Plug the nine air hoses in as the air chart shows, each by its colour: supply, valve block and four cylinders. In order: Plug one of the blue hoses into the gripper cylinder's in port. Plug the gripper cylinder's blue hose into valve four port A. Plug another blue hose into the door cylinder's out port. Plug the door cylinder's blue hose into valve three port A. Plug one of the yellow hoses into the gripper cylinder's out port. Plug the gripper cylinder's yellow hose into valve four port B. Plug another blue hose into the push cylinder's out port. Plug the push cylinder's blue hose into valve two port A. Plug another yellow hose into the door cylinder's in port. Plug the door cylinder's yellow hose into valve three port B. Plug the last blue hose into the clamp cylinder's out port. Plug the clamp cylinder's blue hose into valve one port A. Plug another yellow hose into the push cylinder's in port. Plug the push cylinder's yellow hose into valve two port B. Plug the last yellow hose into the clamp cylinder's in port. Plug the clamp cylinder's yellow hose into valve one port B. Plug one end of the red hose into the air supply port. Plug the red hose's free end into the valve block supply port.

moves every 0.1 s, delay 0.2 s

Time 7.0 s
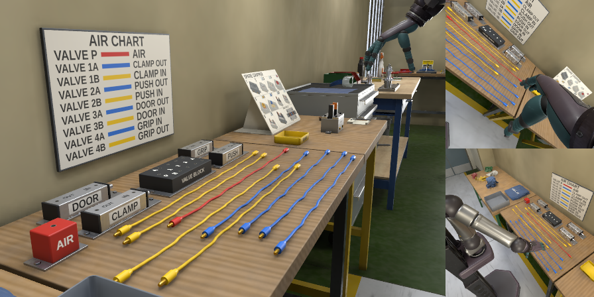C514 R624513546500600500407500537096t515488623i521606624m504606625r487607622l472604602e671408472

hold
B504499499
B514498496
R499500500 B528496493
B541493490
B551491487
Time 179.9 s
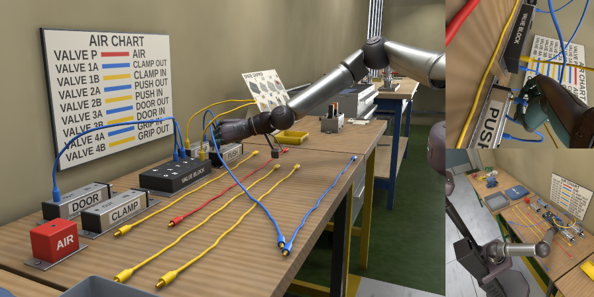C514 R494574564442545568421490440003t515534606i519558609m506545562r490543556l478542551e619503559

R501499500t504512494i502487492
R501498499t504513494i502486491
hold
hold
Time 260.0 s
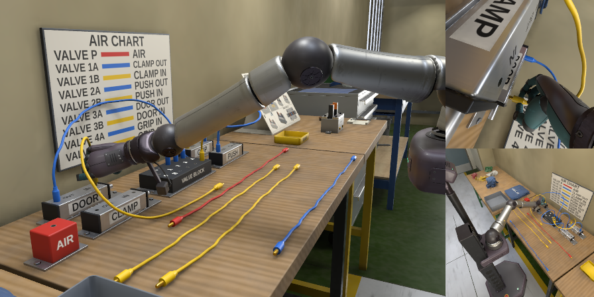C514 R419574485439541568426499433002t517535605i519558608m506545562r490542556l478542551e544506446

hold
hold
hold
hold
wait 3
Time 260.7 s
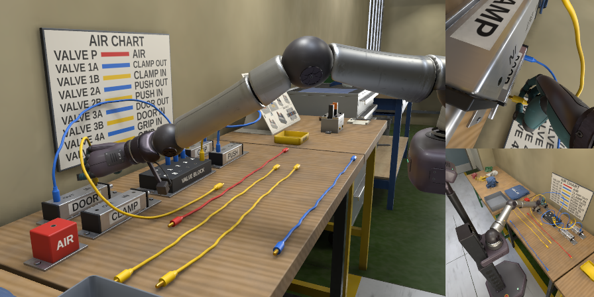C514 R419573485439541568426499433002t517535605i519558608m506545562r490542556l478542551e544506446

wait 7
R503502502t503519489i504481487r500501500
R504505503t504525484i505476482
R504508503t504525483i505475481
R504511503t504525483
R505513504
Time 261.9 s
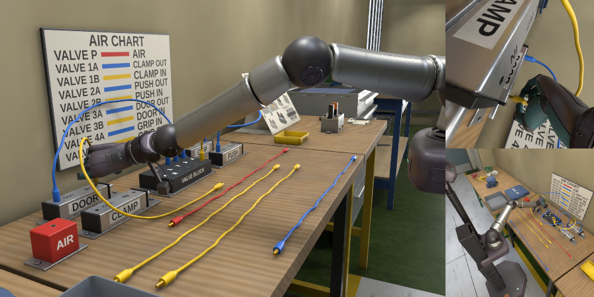C514 R419574485439541568426499433001t517535605i518558607m506545562r490543556l478542551e544506446

R505513504i506475481
R505515504
R505517504
R505517504
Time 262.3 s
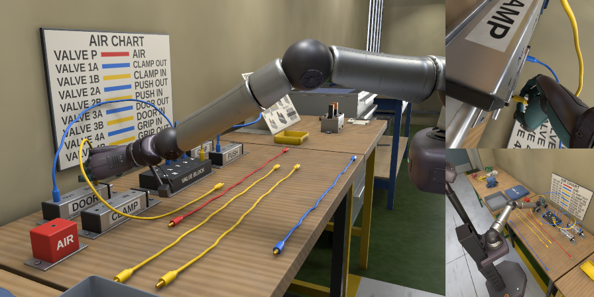C514 R419575485438540567426498433000t517536605i518558608m506545562r490543556l478542551e543507446

R505516504
R504508502
R503504501
R502501501
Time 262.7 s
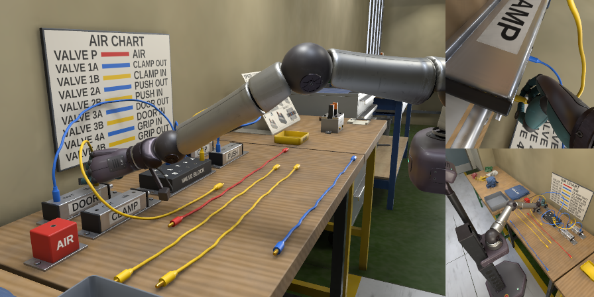C514 R419577486438541567426498433000t515537603i518559608m506545562r490543556l478542551e543509446

R502499500
R502498500501500500500
hold
R502499500
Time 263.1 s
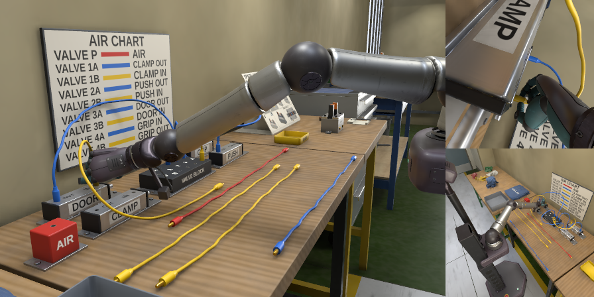C514 R419577486439541567426499433000t516537604i518559608m506545562r490543556l478542551e543508447

hold
hold
R502497500
R502495500
hold
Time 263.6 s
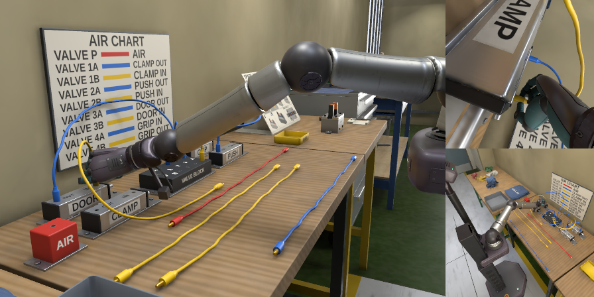C514 R419577486439541568426499433000t516537604i518559608m506545562r490543556l478542551e543508446

hold
R502495500
R502494500
hold
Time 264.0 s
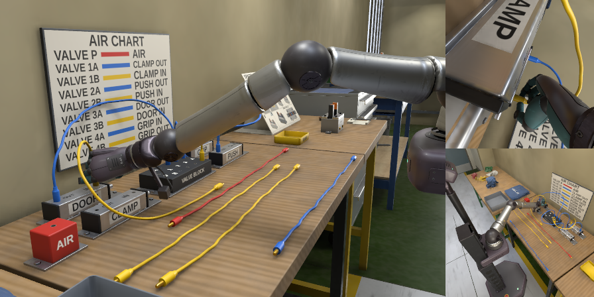C514 R419576486439541568426499433000t517537604i518559608m506545562r490543556l478542551e543508446

hold
R502498500
hold
hold
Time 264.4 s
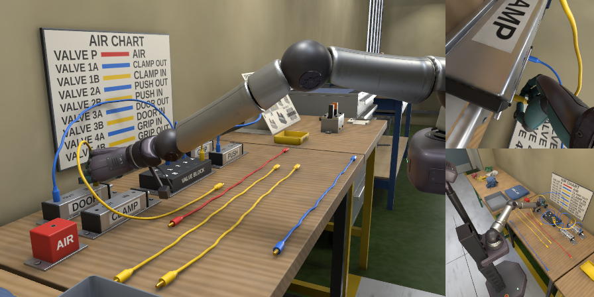C514 R419576486439541568426499433000t517537604i518559608m506545562r490543556l478542551e543507446

hold
R501499500
hold
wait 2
Rr500500499
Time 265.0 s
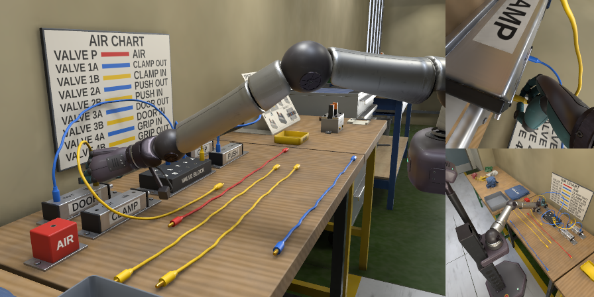C514 R419576485439540568426499433000t517537604i518559608m506545562r490543556l478542551e543508446

Rt504520488i505477484m500500501r500500501l501499501
Rt502509497i502489493m500499505r500498503l500499501
Rt501495503i500504499m500501508r500497506l501497505
Rt501491502i499509500m500499509r500499505l500498505
Rt501489502i499509500m500499507r500500504l500499505
R502498501r500500502l500499503
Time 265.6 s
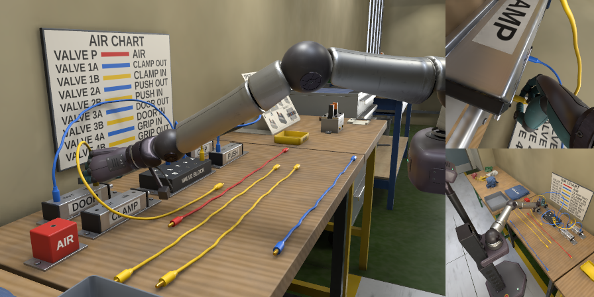C514 R419577485439541568426499433004t517534606i518561608m506545569r490540561l479540554e543508446

Rt500498500i500501500m500500503r500500502l500500503
Rm500501503r500500502
Rr500500502
hold
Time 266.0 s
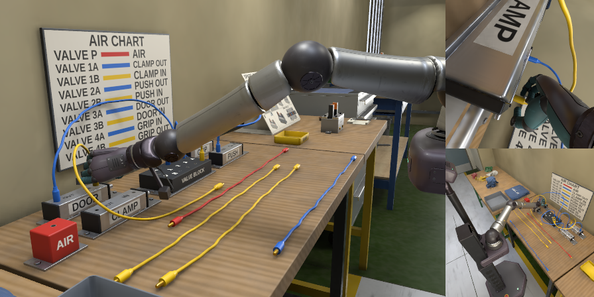C514 R420576485438540568426499433015t517525607i517568608m506543573r490541564l478539559e543508446

R504495497
R510489490
R520482482
R530477476m500500499
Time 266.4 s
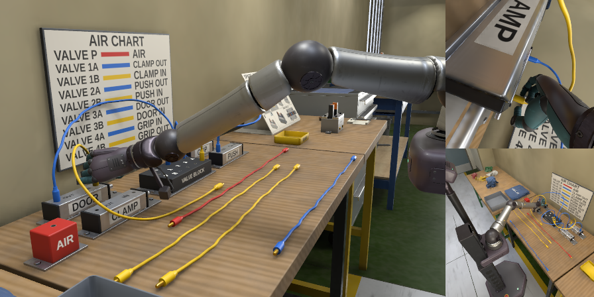C514 R420576485439540568426499433015t517526607i517568608m506544575r490540565l478539559e543507445

R535476475
R534477478
R529481483
R522486488
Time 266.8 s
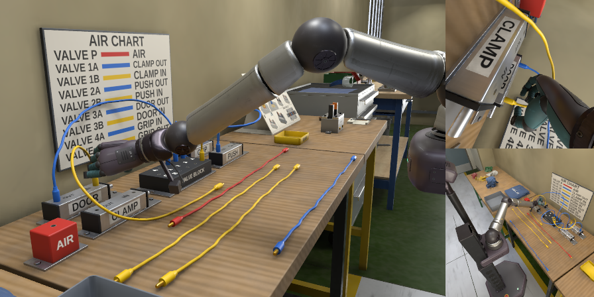C514 R428570478438540567426499433015t517526607i517568608m506544575r490540566l478539559e548496435

R514491493
R507495497
hold
hold
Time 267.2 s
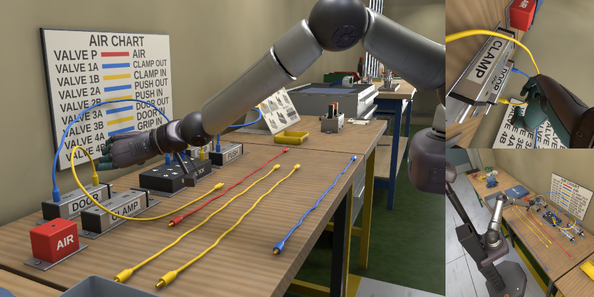C514 R436564473438540567426499433015t517526607i517568608m506544575r490540566l478539559e553488428

hold
B505500500
B516500500
B526500501
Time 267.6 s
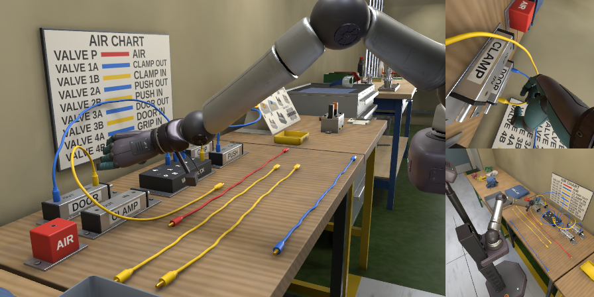C514 R437564472439540568426499433015t517526607i517568608m506544575r490540566l478539559e553488428

B527500501
B517500500
hold
hold
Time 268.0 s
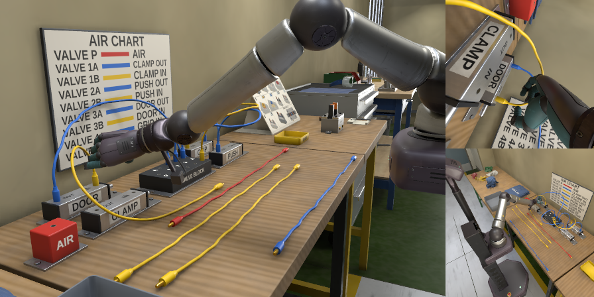C514 R427565477439541568426499433015t517526607i517568608m506544575r490540566l478539559e545488432

hold
hold
hold
hold
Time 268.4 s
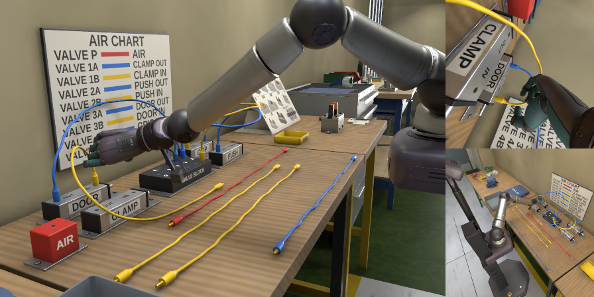C514 R428564476438540568426499433015t517526607i517568608m506544575r490540566l478539559e544487432

hold
R508498499501497497500
R515497498501495493500
R524495497502491488500
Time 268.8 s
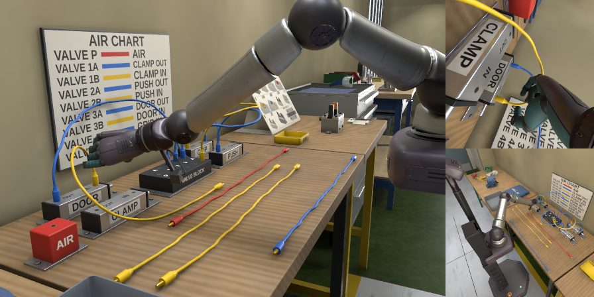C514 R428564477438541568426499433015t517526607i517568608m506544575r490540566l478539559e544488433

R531493494502488485500
R535492493502486482500
R535492492502486482500
R529492493502488485500
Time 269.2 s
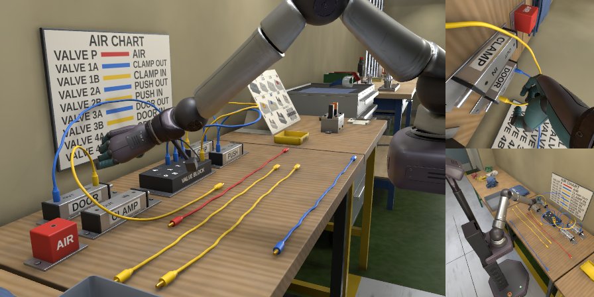C514 R438563474438550561437513424015t517526607i517568608m506544575r490540566l478539559e549472445

R523494494502490488500
R518496496502492490500
R517497497501493491500
R517496497501494492500
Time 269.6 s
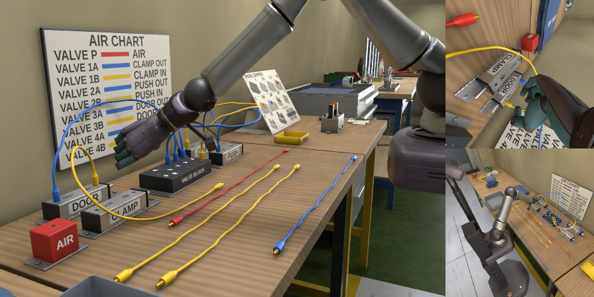C514 R446562472439557555449524417015t517526607i517568608m506544575r490540566l478539559e554464460

R518493497501493492500
R519493496501492491500
R521493495501491489500
R526493493502490486500
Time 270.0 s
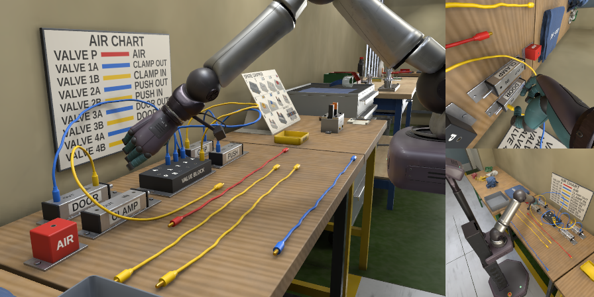C514 R451561471441562551458531414015t517526607i517568608m506544575r490540566l478539559e558463484

R531493491502488484500
R534492490502486482500
R535492491502485482500
R534493491502485481500
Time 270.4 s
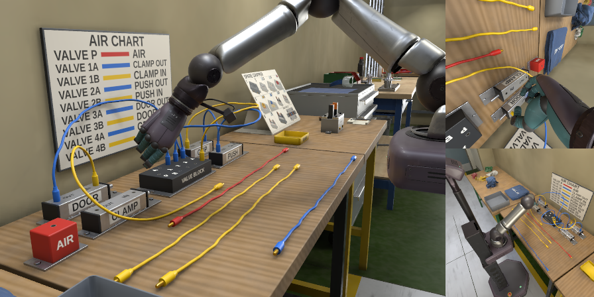C514 R461559469446571546475539411015t517526607i517568608m506544575r490540566l478539559e563469502

R534494491503486481500
R534494492503486481500
R535494496503486481500
R534495503503486481500
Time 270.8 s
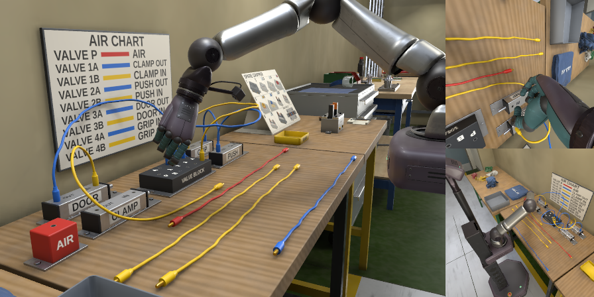C514 R473557465455580539501545411015t517526607i517568608m506544575r490540566l478539559e565472509

R532496510503486481500
R528497518503486481500
R524498524503486481500
R519500529503486481500
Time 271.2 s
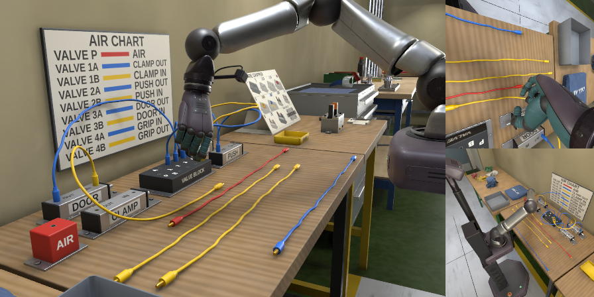C514 R485556467467588536527545415015t517526607i517568608m506544575r490540566l478539559e566473510

R516502531503486481500
R514506531504486481500
R512510531504486481500e481522496
R509517529504486481500
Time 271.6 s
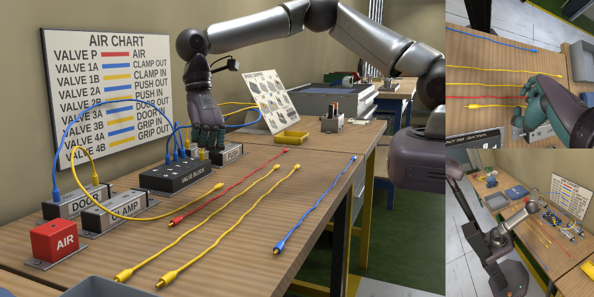C514 R492556477481592534551539423015t517526607i517568608m506544575r490540566l478539559e564477512

R506522527504486481500
R503526523504486481500
R501528520504486481500
R499530518504486482500
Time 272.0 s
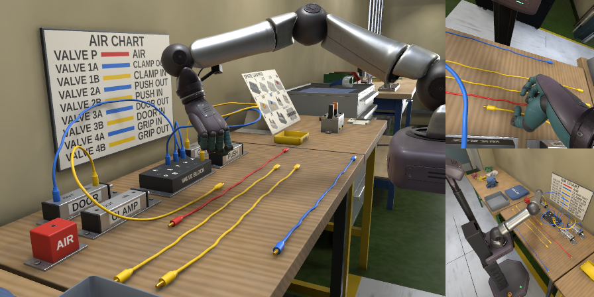C514 R495562487497593536571527435015t517526607i517568608m506544575r490540566l478539559e557485510

R499531518504486482500e471533470
R499529517504487483500e473529466
R499525515504488485500e477526466
R499519511503491489500e482522472
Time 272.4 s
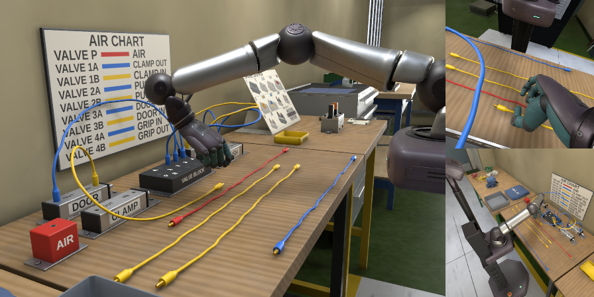C514 R495572494511591540585512449015t517526607i517568608m506544575r490540566l478539559e547497503

R500514508502493492500e488517478
Re492509486
hold
hold
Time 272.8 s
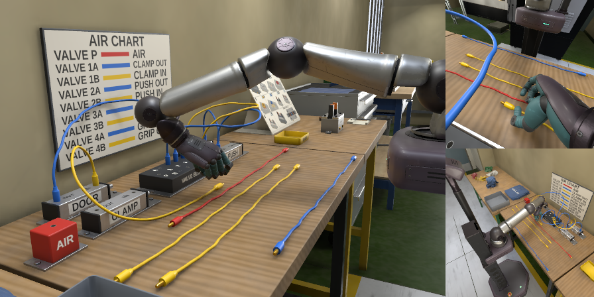C514 R495579498519588544591500459015t517526607i517568608m506544575r490540566l478539559e540504493

hold
R501500500
hold
R502502502500501500500t500502499i500498499l501500500
R503507506500503500500t500507498i501493498m500500498r500500499l501500498
R505514511500506500500t500503499i500497499m500500499r500500501l501500500
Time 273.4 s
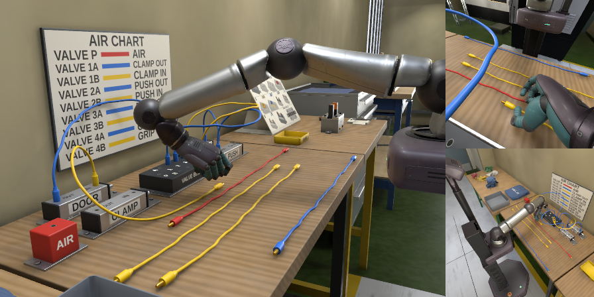C514 R495580498519587544592500460015t517526606i517568608m506544575r490540566l478539559e540505491

R506520514500509500500t501507498i501493498m500500498r500500498l500500498
R506522513500508500500t500498501i500502501m500500501r500500501l500500501
R504522510500505500500
R503518505
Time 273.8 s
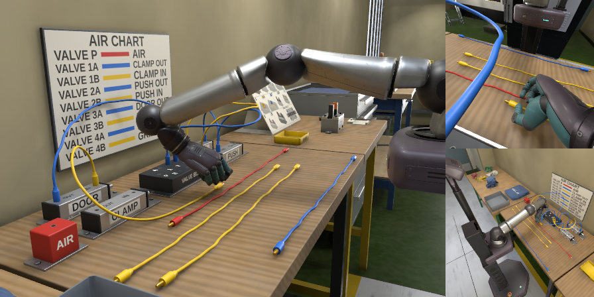C514 R496585502523587543588500453005t518533605i518561606m506544573r490540565l479539558e540509493

R502514502500501501500
R502509501
hold
hold
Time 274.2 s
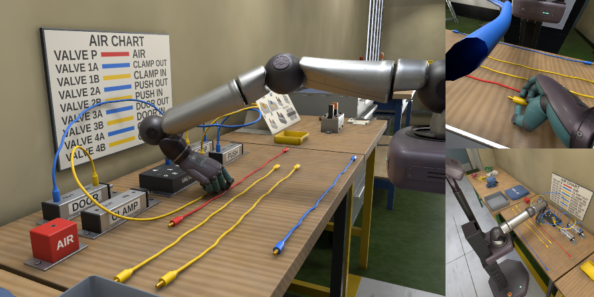C514 R497591504524587542587500450010t517529606i518565607m506544574r490540566l479539559e539514493

Rt500505500i500496500
hold
Ri500496500
Ri499500500
Rt500501500i500501500
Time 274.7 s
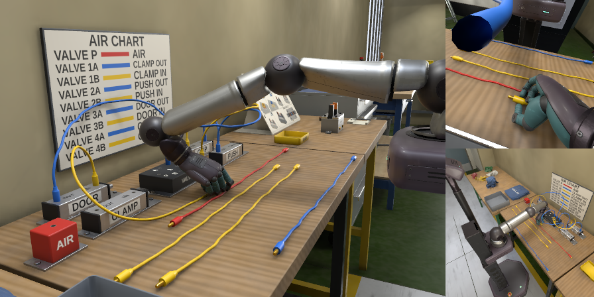C514 R497592504524588542587500450007t517532606i518564608m506544574r490540566l479539559e539514493

Rt500501500
R501501500t500499499i500497499
Rt501504497i501492497m500500498r500500498l500500498
Rt501510494i502487494m500500497r500500497
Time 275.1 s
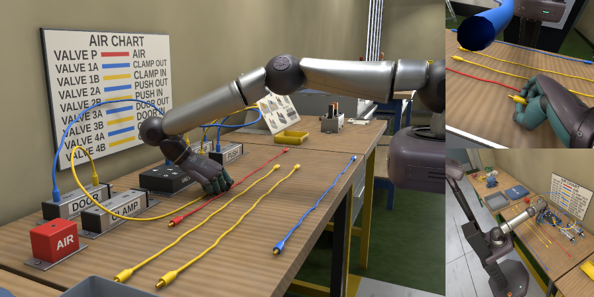C514 R497592504524588542587500450005t517534606i518564608m506544574r490540566l479539559e539515493

Rt502514493i503485492m500500497l501500497
Rt502513493i503486493m500500497r500500497
Rm500500497r500500497l501500498
Rt502514493i501485493m500500497r500500497l500500498
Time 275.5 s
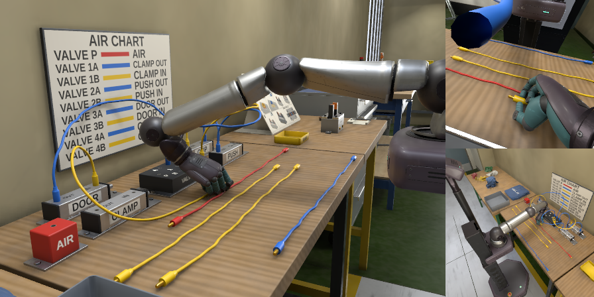C514 R497592504524588542587500450002t518536604i518561606m506544571r490540563l479539557e539515493

Rt502515492m500500497r500500497l500500498
R501498500t502516491m500500497l500500498
R500488498i498485491m500500497r500501497l500501498
R498477494
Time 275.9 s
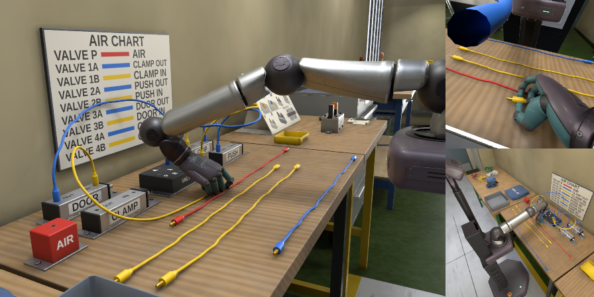C514 R497592504524588542587500450002t517535606i523560607m506544567r491540560l479540555e539514493

R496469491500503503500t502512493i498488493m500501498l500501498
R496470490500506507500t502509495i500490495m500501498r499501498
R497477493501510512500t501507497i501493497
R500485496501513515500t501507497r499501499l500501499
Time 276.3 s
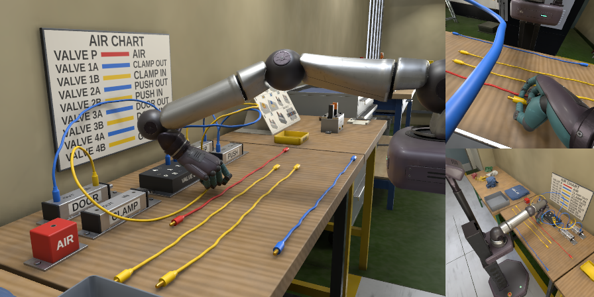C514 R496586502524588542586501449001t517536606i518560608m506544564r491541557l479541552e540511493

R501491498500515517500r500502499
R501493498500515518500t502509496i502491495e523471527
R501493498500515519500t501510495i502489494r500501500
R501493497500515519500t502512493i503488493
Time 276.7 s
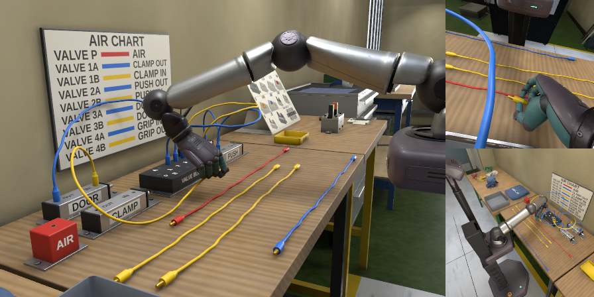C514 R494580500515590540577515438002t517536606i518560608m506545563r490542556l478542551e545499499

R501492498500515519500t502514492i503486492
R501493498500515518500t502515491i502485491
R501493498500515518500t502516491i501484490
R501494497500515518500
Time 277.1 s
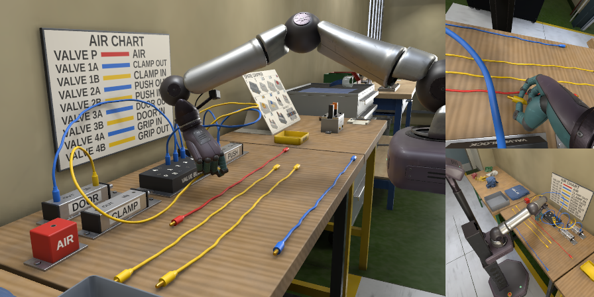C514 R493578499501592540559531426002t518536606i521560608m506545563r490543556l478542551e554488508

R501494497500514518500t502514492i500486491
R501494497500514518500t502516490i503485490
R501493497500515519500t502516491i502484490
R501493497500515519500
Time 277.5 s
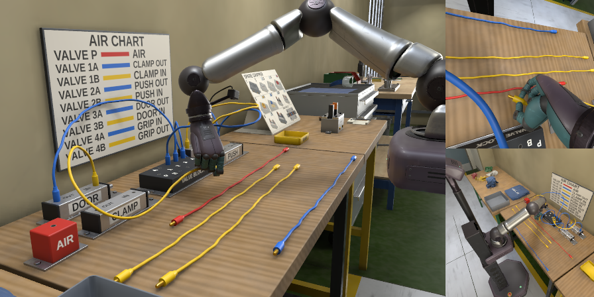C514 R493576498489590542536543417001t518536606i520560608m506545563r490543556l478542551e563479512

R501494497501515519500t503514492i500485491
R500495497501514518500t503516490i503484490
R500495497501514518500
R500494496500514518500t502512493i500488492
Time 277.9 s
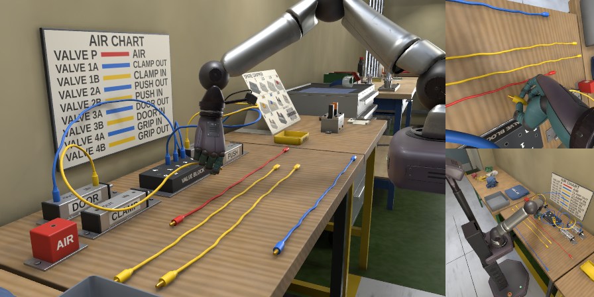C514 R492574497477586546510549413001t517536606i519560608m506545563r490543556l478542551e571470513

R500494497500515518500t501509495i499490494
R500494497500515519500t501506497i500493496
R499495497501515519500
R499495497501514518500
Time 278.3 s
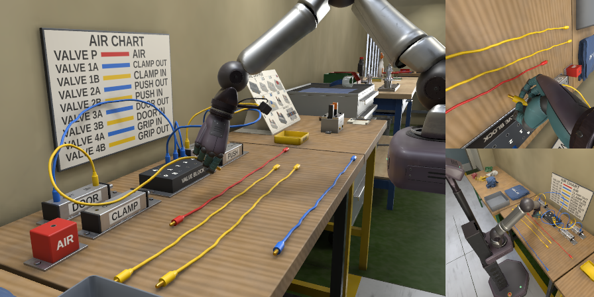C514 R491572496467578552480549415001t518536606i518559608m506545563r490543556l478542551e577459506

R499495496501514517500t501508496i501492495
R499494497500513517500t501507496i501493496
R499493498500514518500t501508496e483488422
R498492500501514519500t502510495i502491495
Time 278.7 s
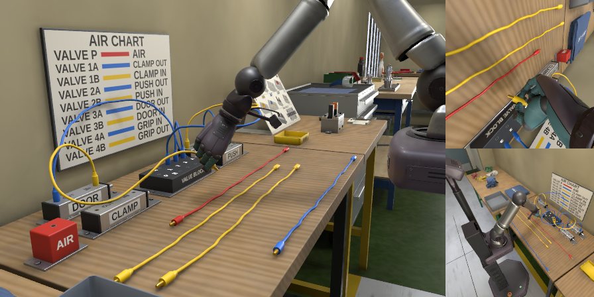C514 R490571495462571559459544420002t518535606i518559608m506545563r490543556l478542551e575452492

R497492502502515519500t502512494i502489493
R497493504502515519500t502513493i503487492
R495492512502515518500t502515492i503486492
R492491523502515518500t502516491i502484490
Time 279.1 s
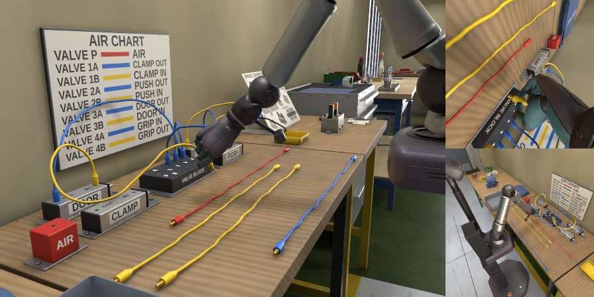C514 R489568495458562566437532429002t518536606i518560608m506545563r490543556l478542551e570449467

R491493534502515518500t502515491i499485490
R491498541501515518500
R491502545501514518500t502516491i500484490
R490505547501513516500i500484490
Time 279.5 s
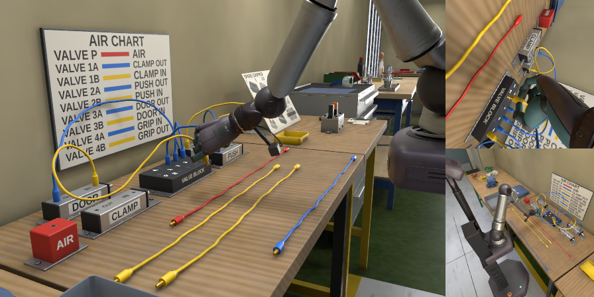C514 R486565502458552575420518443001t518536606i521560608m506545563r490543556l478542551e564453457

R488507548501509512500t502515491i500485490
R488509548501505506500t503515491
R489508541t503514492i501486491
R492507531t501512494i501487493
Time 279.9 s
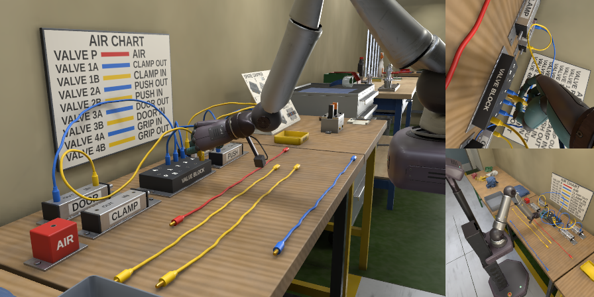C514 R482567518461543581410502456001t518536606i520560608m506545563r490543556l478542551e555462460

R495504518t500509496i500490495r500500499
hold
Rt501507496i501492495
hold
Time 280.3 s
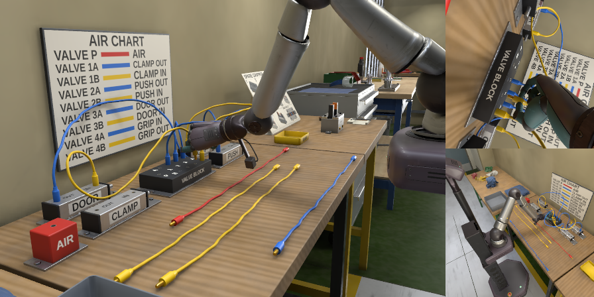C514 R479569530462542582409501458001t517536606i518560608m506545563r490543556l478542551e551468467

hold
Ri502492496
hold
hold
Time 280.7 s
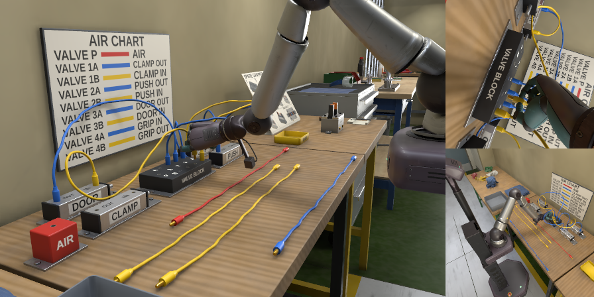C514 R479569531462542582409501458002t517535606i518559608m506545563r490543555l478542551e551468467

hold
hold
hold
hold
